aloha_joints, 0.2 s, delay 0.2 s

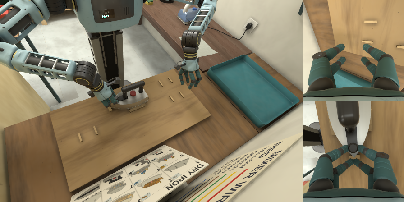R joints 66 62 -84 120 -98 65 -120, 403 -152 884, 4 34 -94, 100 -9 1, 16, tips 18 -17 130, 19 16 130, -19 6 127, -19 -7 127. L joints 89 63 -100 119 -119 67 -116, 503 230 935, 43 0 -90, -90 0 -43, 40, tips 19 28 131, 19 -28 131, -19 -28 131, -19 28 131. Torso joints 711. Base. Camera 803 -249 1507, -42 36 -83, 49 86 13
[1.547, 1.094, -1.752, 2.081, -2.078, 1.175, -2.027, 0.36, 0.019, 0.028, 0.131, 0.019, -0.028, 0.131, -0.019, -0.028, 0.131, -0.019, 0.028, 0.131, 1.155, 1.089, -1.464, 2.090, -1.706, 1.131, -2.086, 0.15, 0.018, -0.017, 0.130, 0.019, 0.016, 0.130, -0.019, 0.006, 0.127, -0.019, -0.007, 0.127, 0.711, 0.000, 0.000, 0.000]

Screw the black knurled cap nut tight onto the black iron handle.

[1.546, 1.092, -1.752, 2.079, -2.078, 1.175, -2.028, 0.36, 0.019, 0.028, 0.131, 0.019, -0.028, 0.131, -0.019, -0.028, 0.131, -0.019, 0.028, 0.131, 1.053, 1.061, -1.452, 2.344, -2.235, 1.259, -0.752, 0.01, 0.018, -0.007, 0.127, 0.019, 0.002, 0.125, -0.019, 0.001, 0.125, -0.019, -0.002, 0.125, 0.711, 0.000, 0.000, 0.000]
